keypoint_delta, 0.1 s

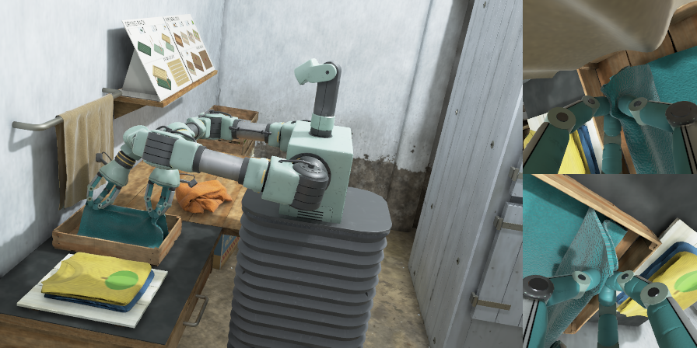R -247 660 1336, -19 94 -27, -9 -29 -95, 3, tips 0 -19 145, 5 0 147, -5 0 147. L -436 661 1361, -49 84 -24, -1 26 96, 6, tips 0 18 144, 7 -2 147, -8 -1 146. Base. Camera 1593, 4 35 94, 99 -11 0

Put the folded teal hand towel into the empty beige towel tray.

R502514512504509525499493474t500523488i467485470m533484469 L502515513499504518499494481t500478487i467517470m534516471 B500500500
